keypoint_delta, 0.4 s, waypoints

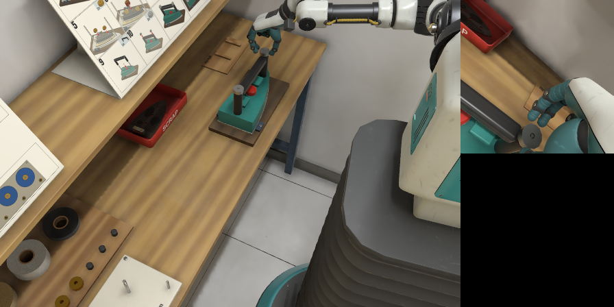R 108 864 1059, 0 100 0, -93 0 37, 33, tips 15 22 124, 24 69 125, 7 70 125, -10 40 66, -22 39 59. Base. Camera 1035, 1 79 61, 100 -1 0

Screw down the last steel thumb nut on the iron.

R503501499476500509522500490t501518496i499491498m499491498r500500495l501500497 B500500500
